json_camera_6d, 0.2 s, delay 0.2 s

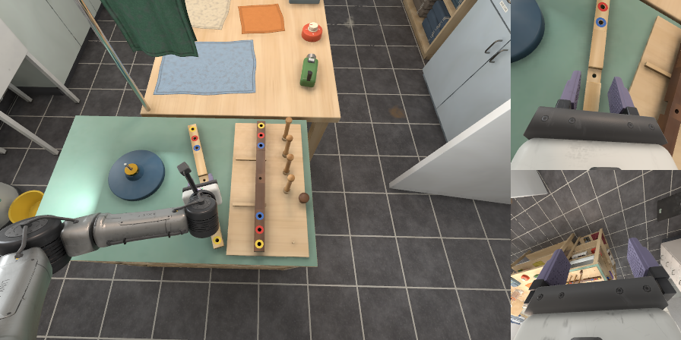R 603 290 155, 12 34 93, -24 92 -31, 94. L -159 39 717, -21 -41 89, 96 -25 11, 46. Base. Head 2 66. Camera 738, 0 -41 -91
{"right": {"position": [0.603, 0.290, 0.155], "rotation": [0.965, 0.184, -0.189, -0.236, 0.922, -0.306], "gripper": 0.094}, "left": {"position": [-0.159, 0.039, 0.717], "rotation": [-0.180, -0.874, -0.451, 0.962, -0.252, 0.106], "gripper": 0.046}, "base": [0.000, 0.000, 0.000], "head": [0.034, 1.152]}

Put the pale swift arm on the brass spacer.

{"right": {"position": [0.603, 0.290, 0.155], "rotation": [0.965, 0.184, -0.189, -0.236, 0.922, -0.306], "gripper": 0.094}, "left": {"position": [-0.160, 0.048, 0.752], "rotation": [-0.178, -0.874, -0.452, 0.960, -0.256, 0.117], "gripper": 0.046}, "base": [0.000, 0.000, 0.000], "head": [0.034, 1.151]}
